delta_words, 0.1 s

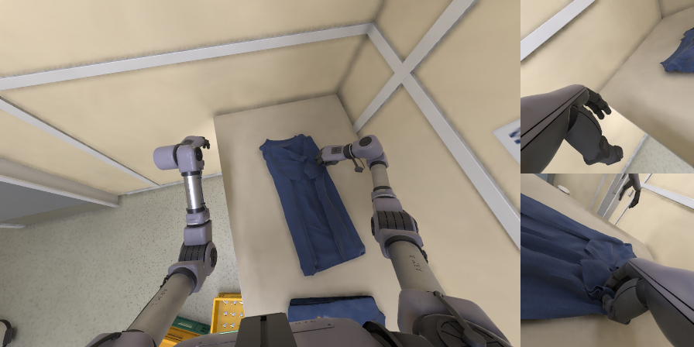R 309 776 347, -2 100 1, -97 -2 23, 0, tips 16 50 116, 22 62 124, 5 63 123, -12 64 122, -32 65 110. L -244 669 350, 1 100 5, -16 5 -99, 58, tips 15 -10 124, 24 -83 125, 5 -83 125, -14 -83 122, -36 -84 110. Base. Camera 802, 0 93 36, 100 0 0

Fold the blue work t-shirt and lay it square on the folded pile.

R right 2t503518490i498481493m500491498r500496500l501496500 L right 0 open 1t500500500i500500500m500499501r500499500l500500500
